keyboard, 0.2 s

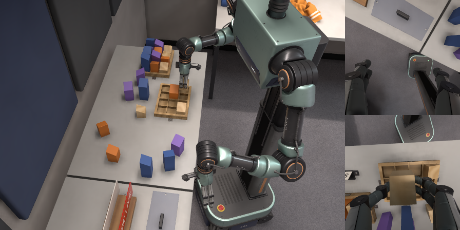R 60 1225 1249, 0 100 0, -13 0 -99, 42, tips 0 -30 145, 12 29 147, -12 29 147. L 112 1143 591, 0 100 0, -26 0 97, 126, tips 0 75 145, 12 -74 147, -12 -74 147. Base. Camera 1365, 0 77 64, 100 0 0

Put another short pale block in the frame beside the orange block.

R> a1 f21 w1 x15
